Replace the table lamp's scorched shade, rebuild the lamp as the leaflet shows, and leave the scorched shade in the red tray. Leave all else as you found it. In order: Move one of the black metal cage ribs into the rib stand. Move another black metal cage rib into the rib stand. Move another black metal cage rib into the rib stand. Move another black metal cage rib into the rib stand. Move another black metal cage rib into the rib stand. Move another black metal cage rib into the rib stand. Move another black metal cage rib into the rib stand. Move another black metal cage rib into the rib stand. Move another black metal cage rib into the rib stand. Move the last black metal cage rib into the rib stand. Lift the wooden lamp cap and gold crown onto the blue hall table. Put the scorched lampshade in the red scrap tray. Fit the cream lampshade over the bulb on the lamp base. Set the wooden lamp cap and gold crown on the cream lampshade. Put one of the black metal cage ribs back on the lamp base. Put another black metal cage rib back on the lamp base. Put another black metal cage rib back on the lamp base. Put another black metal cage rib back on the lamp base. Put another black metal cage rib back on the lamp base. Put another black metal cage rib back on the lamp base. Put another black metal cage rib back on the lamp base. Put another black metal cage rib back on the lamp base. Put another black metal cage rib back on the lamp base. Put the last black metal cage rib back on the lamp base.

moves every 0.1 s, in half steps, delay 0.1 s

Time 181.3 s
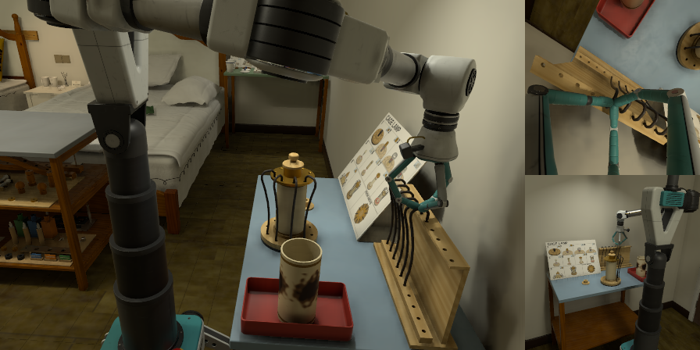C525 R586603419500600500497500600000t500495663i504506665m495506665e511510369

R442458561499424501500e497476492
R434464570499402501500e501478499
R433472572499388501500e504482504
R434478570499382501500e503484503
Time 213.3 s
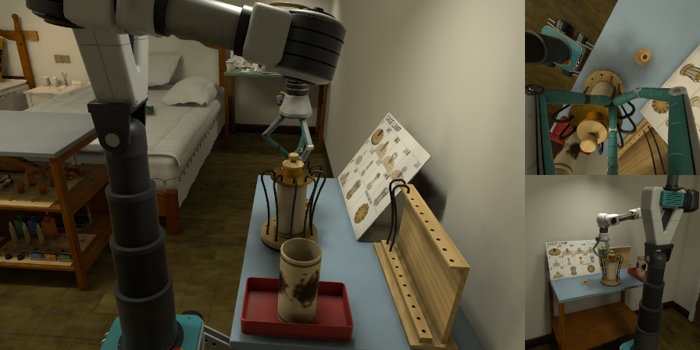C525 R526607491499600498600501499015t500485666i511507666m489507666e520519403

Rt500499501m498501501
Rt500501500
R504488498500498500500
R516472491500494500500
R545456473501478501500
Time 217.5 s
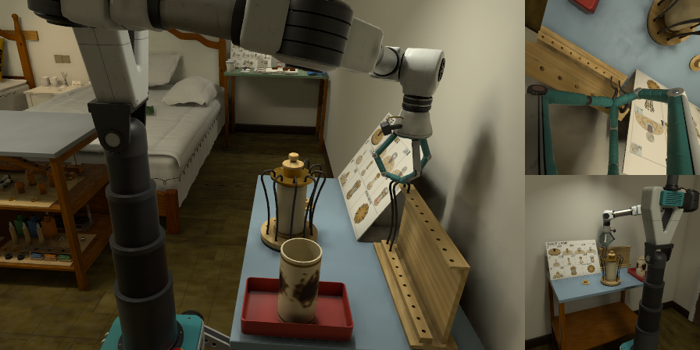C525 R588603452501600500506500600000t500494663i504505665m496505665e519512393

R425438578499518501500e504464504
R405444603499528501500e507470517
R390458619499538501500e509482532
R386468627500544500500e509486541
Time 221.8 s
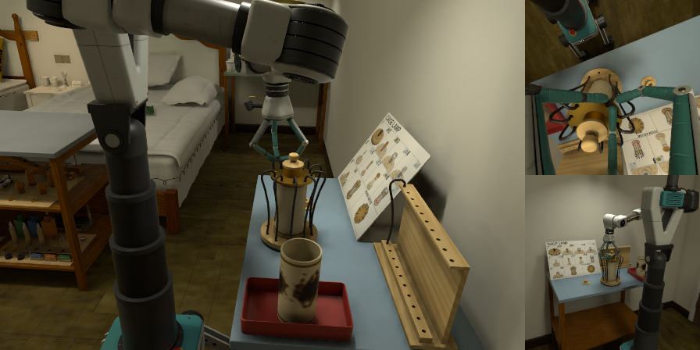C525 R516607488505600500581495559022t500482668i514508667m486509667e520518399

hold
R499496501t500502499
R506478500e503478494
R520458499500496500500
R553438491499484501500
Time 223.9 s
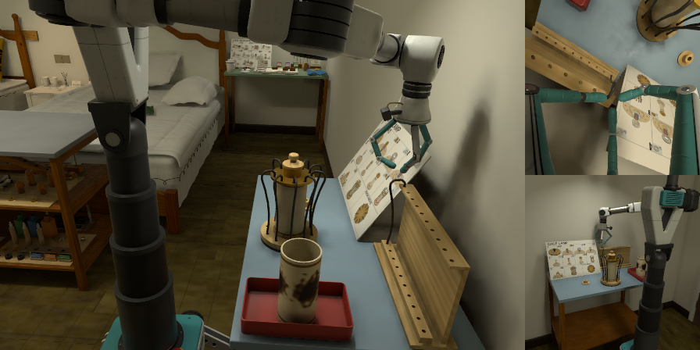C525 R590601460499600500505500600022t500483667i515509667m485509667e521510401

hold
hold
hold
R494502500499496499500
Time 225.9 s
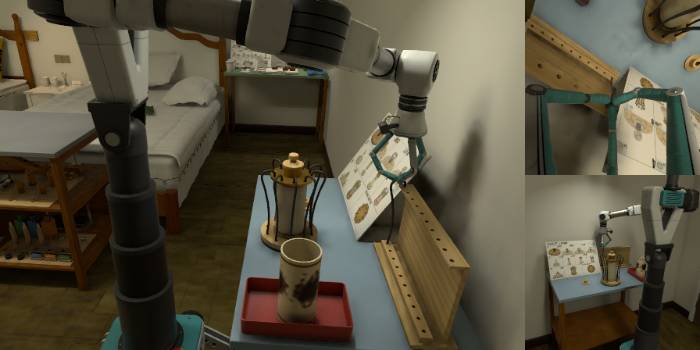C525 R589607460500600500500500600002t500492666i504504667m494505666e521513401

R497496503t500521484i478485480m522485482
R497480503t500517488i479485482m520486483
R495460503t500518488m521485483e504476496
R489430509i478484481m521485482e505458491
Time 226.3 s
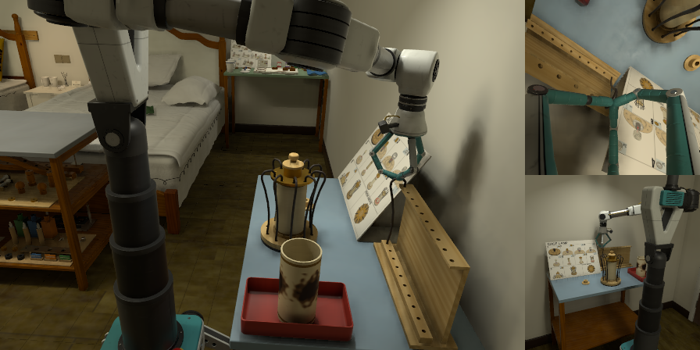C525 R589605460500600500500500600000t500494663i503505666m495505666e521512401

R477406520m522485482
R451392545500504500500
R423392571500506500500
R396406592500508500500e503448503
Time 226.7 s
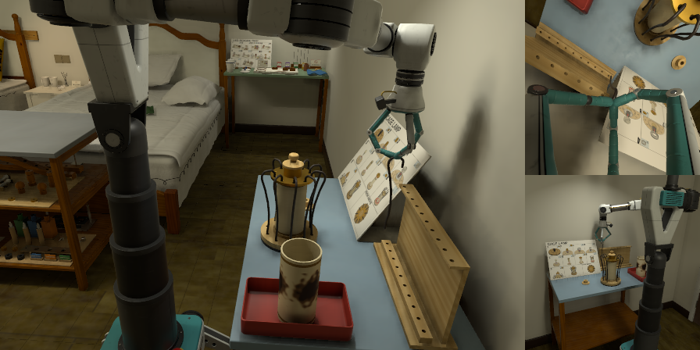C525 R585592464501600500501500600000t500494663i503505666m495505666e521505398

R381422603499510501500e504456514
R371444608499512501500e503468524
R364460609500514503500e505476537
R361474609501514501500e505484542
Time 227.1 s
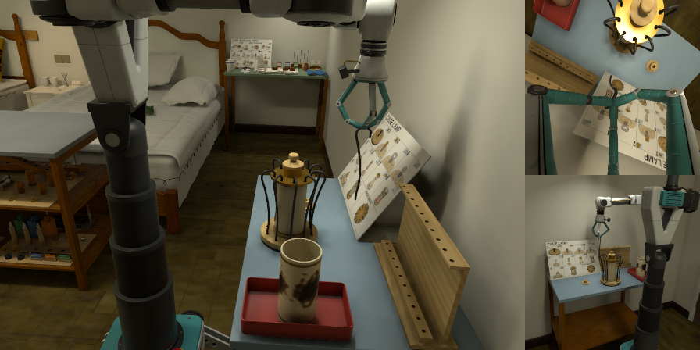C525 R563579482501600500508500600000t500494663i503505666m495505666e522496401

R358484607501514501500e504488547
R354494603500514500500
R349502596500514500500
R346514585500514500500
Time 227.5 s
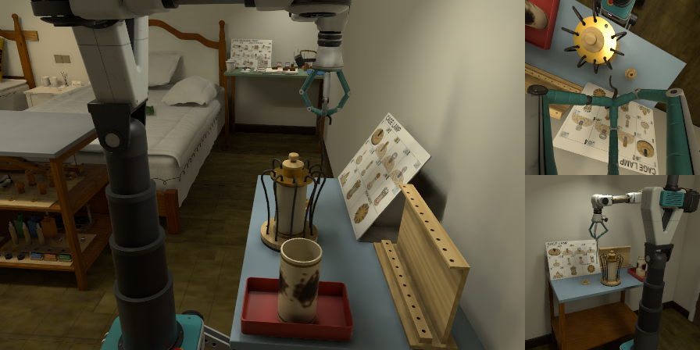C525 R540577499502600500516500599000t500494663i503505666m495505666e522495410

R344526569501514501500
R345546535501514501500e502522531
R355560494501514501500
R392570435501514501500
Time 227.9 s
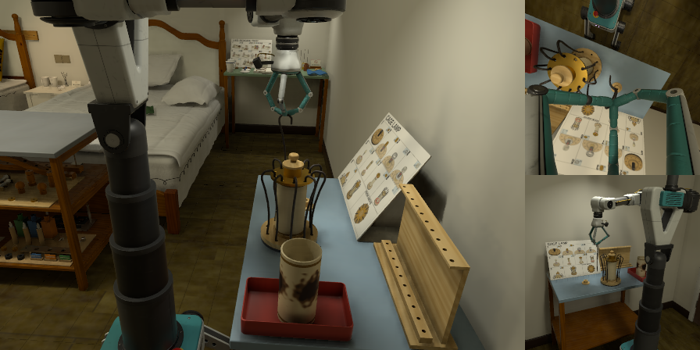C525 R515584506502600500524500597000t500494663i503505666m495505666e522498417

R435570390501512501500
R480564369501510501500
R504556372
R513546404499504501500
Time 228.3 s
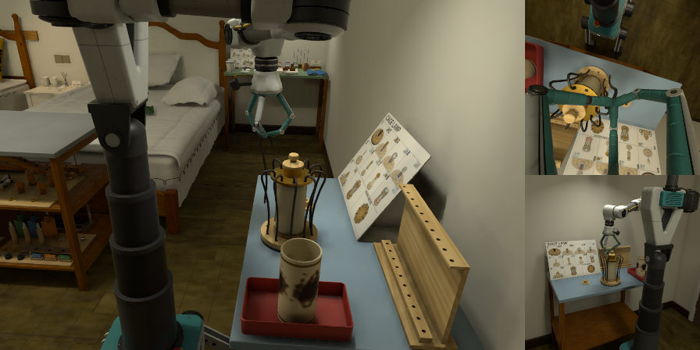C525 R508595488502600501530499595000t500494663i503505666m495505666e521504399

R510540441
R506532476
R503524494
R500514503
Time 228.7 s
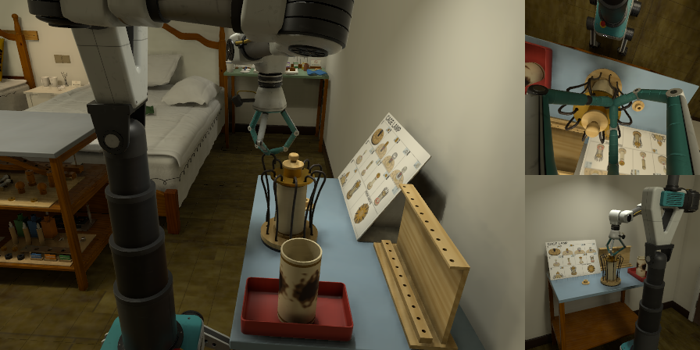C525 R510601480501600500531499595000t500494663i503505666m495505666e520507392

hold
hold
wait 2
R497500500503500497500
R496502502505500497500
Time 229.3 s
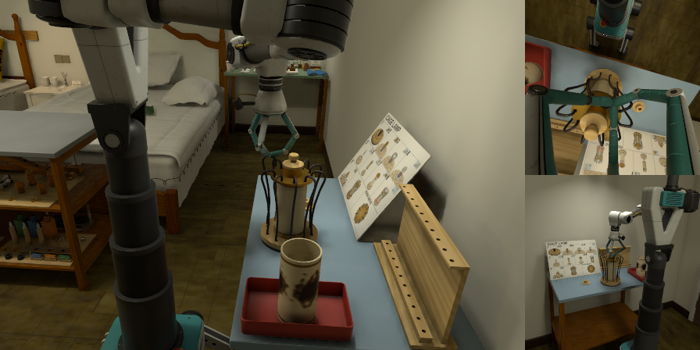C525 R510602480501600500531500595000t500494663i503505666m495505666e520508392

R494508500
R497510500
R499514501
R499516501
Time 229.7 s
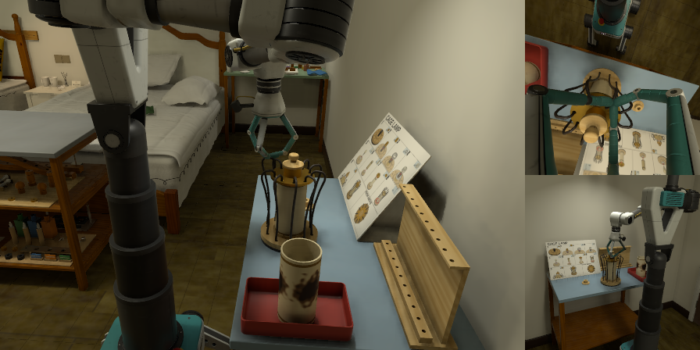C525 R509603480502600502531497595000t500494663i503505666m495505666e519509391

R499518501e499506501
R499518501
hold
R497506503
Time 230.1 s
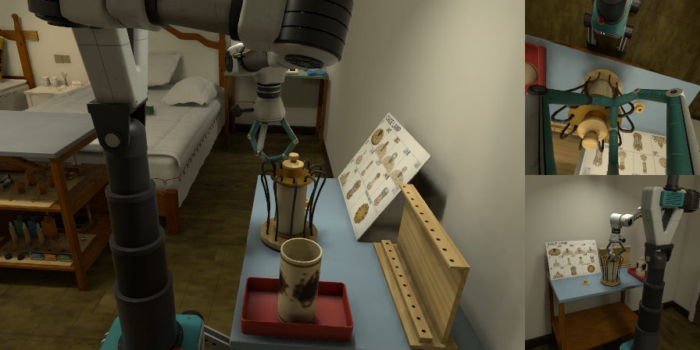C525 R509606480503600502531497595000t500494663i503505666m495505666e519511391

hold
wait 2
Rt500516489i480486483m520486484
Rt500506496i492492492m509492492
Rt500493503i506501500m495500500
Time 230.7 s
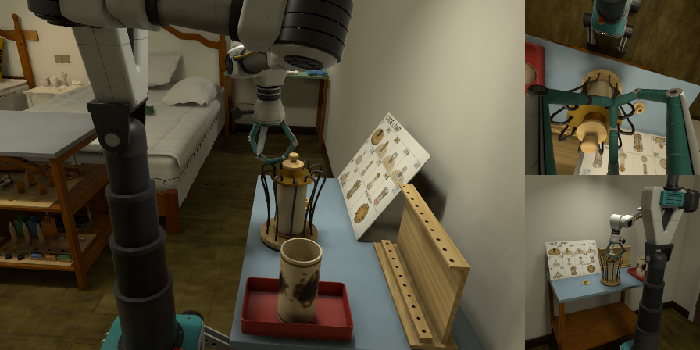C525 R509607480503600502531497595000t500494663i503505666m495505666e519511391

Rt500489504i512504501m490503502
Rt500488505i513505502m490504502
Ri507503502
Rt500499500
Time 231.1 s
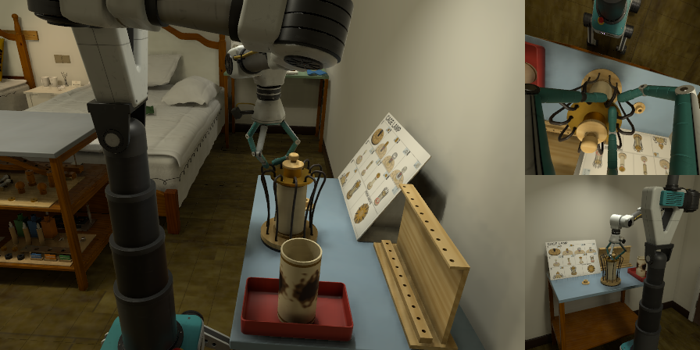C525 R509607480503600502531497595023t500481668i516509668m485508667e519511391

Ri499500500
R497486503
R497464503
R499438501t500496500i504502500m496502500
R499418501
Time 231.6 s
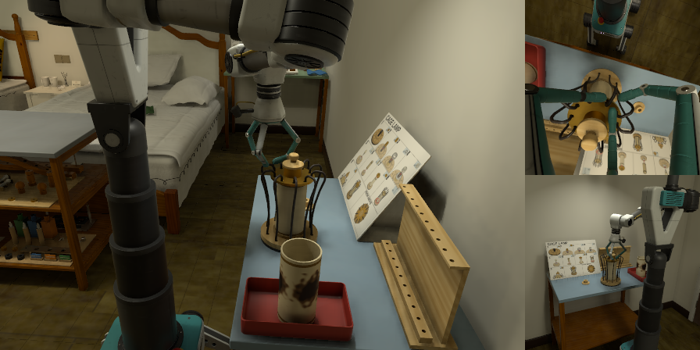C525 R509604480503600503531497595023t500482667i515509668m485509667e520508391

R501406501t500496500i504502500m496502500
R506402503t500494500i506503500m494503500
R513400504499500501500i504502500m496503500
R523400504t500492505i507504505m493505505e497430492
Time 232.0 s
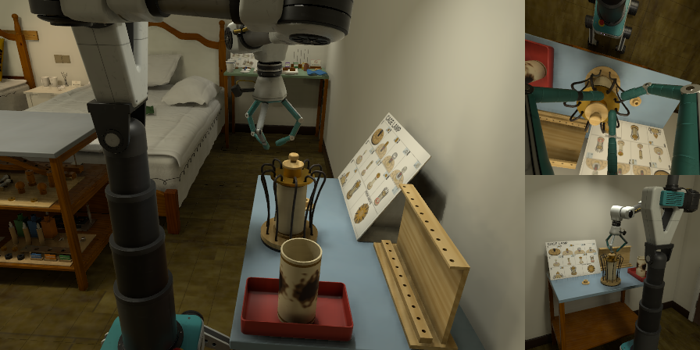C525 R510589480503600503531496595038t500475668i522512668m478512668e520499389

R531400504497500503500t500497500i503502500m497502500
R540402506t500493511i506504511m494503511
R547406507497500503500t500493514i506504514m494503514
R553412507497500503500t500493525i505503524m495503524
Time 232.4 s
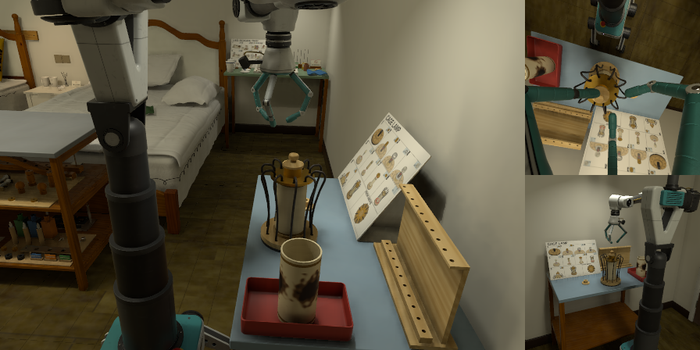C525 R515575480502600502531498595050t500468672i527516672m473516672e519490389

R550424507496500502500t500498508i502501508m498501508
R541442508t500495511i505503512m495503512
R527462506t500494507m495503508
hold
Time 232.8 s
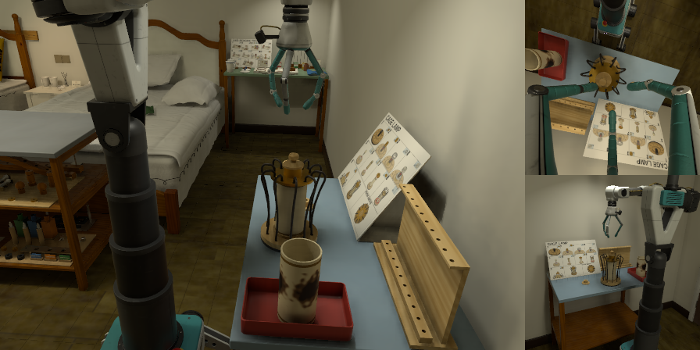C525 R523562481501600500531499595066t500461692i534520692m466520692e519483390

R504490501t500499502
hold
hold
hold
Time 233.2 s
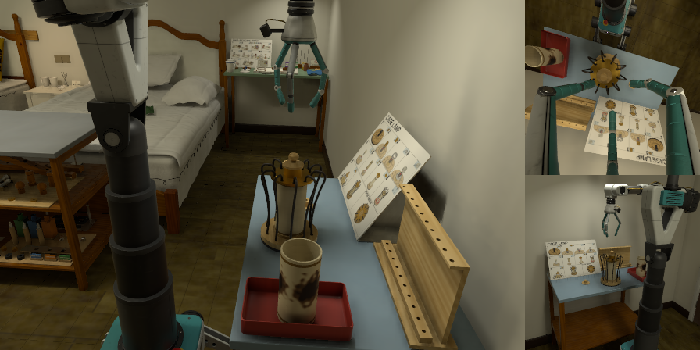C525 R525560481500600500531500595076t500456700i538522699m462522700e518482390

hold
hold
hold
hold
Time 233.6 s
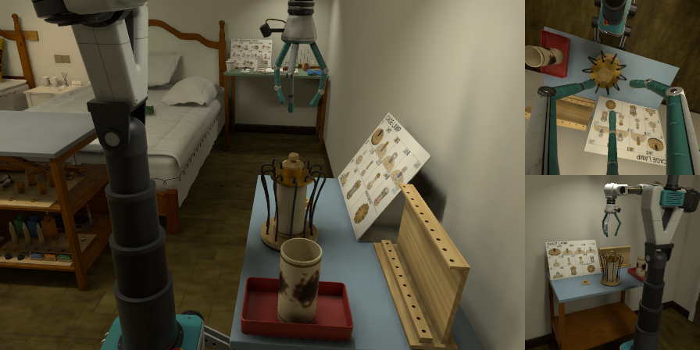C525 R525560481501600500531500595076t500456700i538522699m462522700e518482390

hold
hold
hold
hold
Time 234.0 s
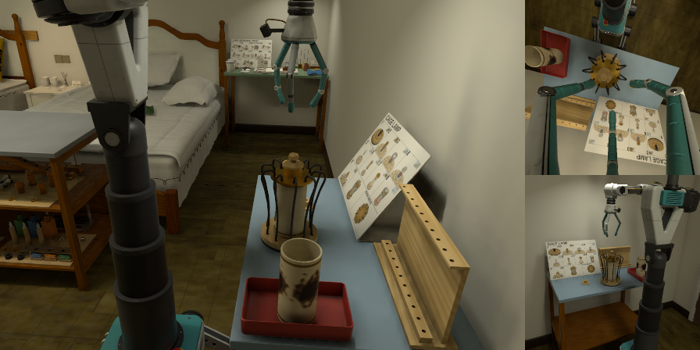C525 R525560481501600500531500595076t500456700i538522699m462522700e518482390

done
